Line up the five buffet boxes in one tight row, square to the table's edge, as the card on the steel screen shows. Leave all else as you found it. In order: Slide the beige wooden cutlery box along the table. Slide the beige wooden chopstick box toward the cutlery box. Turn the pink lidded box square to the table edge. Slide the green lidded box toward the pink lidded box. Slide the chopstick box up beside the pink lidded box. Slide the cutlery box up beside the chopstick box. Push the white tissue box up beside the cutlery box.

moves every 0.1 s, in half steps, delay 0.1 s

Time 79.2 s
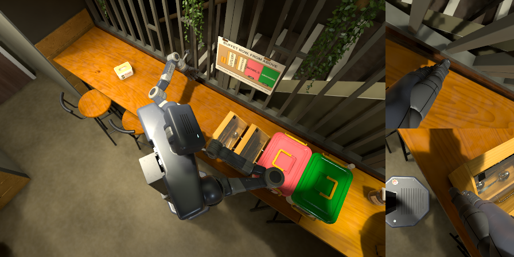C565 R512790321488581443516559579030t555604574i527643597m504654601r482645597l460623585e583740292 L495800488568539438488422438029t555396574i526359600m505346602r482356598l460377585e431767429

B471515499
B464519499
B457522499
B451524500
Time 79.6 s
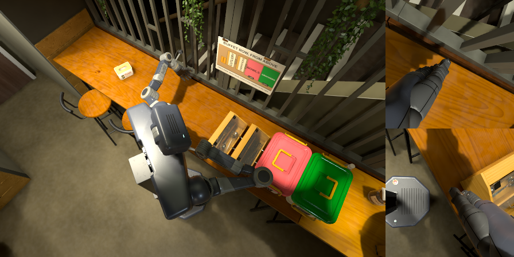C565 R493790321488581442516559579030t555604574i527643597m504654601r482645597l460623585e564739293 L477800489568539438488423438029t555396574i526359600m505346602r482356598l460377585e412767429

B446527499
B443529499
B441530499
B439530499
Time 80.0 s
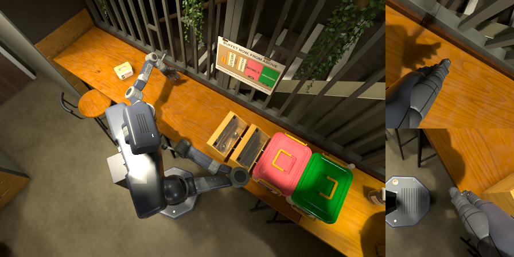C565 R466790322488581442517559579030t555604574i527643597m504654601r482645597l460623585e537739293 L450800489568539438488422438029t555396574i526359600m505346602r482356598l460377585e385767430

R499500498 B438531499
B439531499
B442530499
B445528499
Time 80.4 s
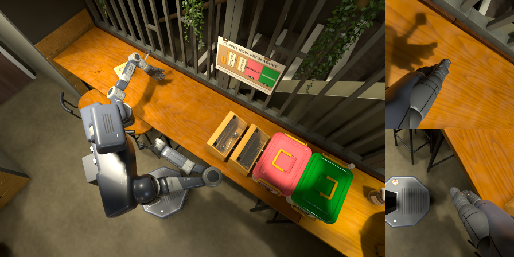C565 R436790322488581442517559579030t555604574i527643597m504654601r482645597l460623585e507740292 L420800490568539438488423438029t555396574i526359600m505346602r482356598l460377585e356767431

B449526499
B454523499
B461519499
B468516499
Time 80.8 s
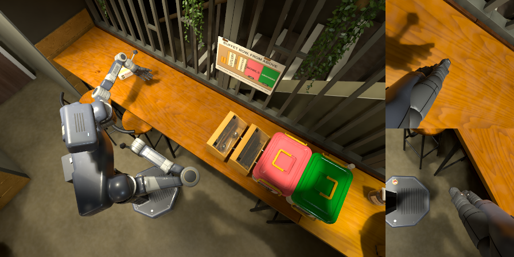C565 R413790323488581442517559579030t555604574i527643597m504654601r482645597l460623585e484740292 L398800490568539438487423438029t555396574i526359600m505346602r482356598l460377585e333767431

B476512500
B484508500
B492504500
B497504500
